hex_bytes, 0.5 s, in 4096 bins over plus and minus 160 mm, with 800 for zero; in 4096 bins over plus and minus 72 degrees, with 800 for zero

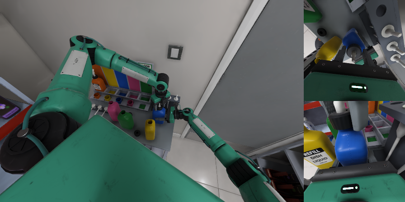R 42 653 421, -93 30 19, 20 0 98, 62. L 50 556 420, 0 100 0, 85 0 53, 53. Base. Camera 739, 0 76 65, 100 0 0

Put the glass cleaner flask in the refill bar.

8008008008008008007A48087FE8008007FF7F7A6C800800800
